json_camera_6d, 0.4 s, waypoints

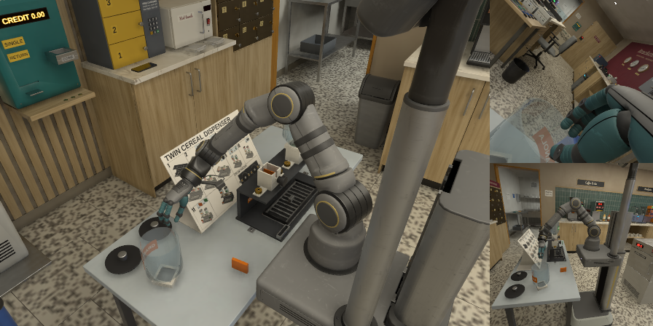R -204 160 971, -23 91 33, -64 12 -76, 20, tips 12 23 105, 18 56 106, 4 56 105. Base. Camera 887, -1 -82 -57
{"arm": {"position": [-0.204, 0.160, 0.971], "rotation": [0.735, 0.387, -0.557, -0.639, 0.118, -0.760], "gripper": 0.020, "thumb": [0.012, 0.023, 0.105], "index": [0.018, 0.056, 0.106], "middle": [0.004, 0.056, 0.105]}, "base": [0.000, 0.000, 0.000]}

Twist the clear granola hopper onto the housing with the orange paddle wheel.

{"arm": {"position": [-0.202, 0.201, 0.999], "rotation": [0.733, 0.389, -0.558, -0.641, 0.120, -0.758], "gripper": 0.020, "thumb": [0.012, 0.023, 0.105], "index": [0.017, 0.056, 0.105], "middle": [0.004, 0.056, 0.105]}, "base": [0.000, 0.000, 0.000]}
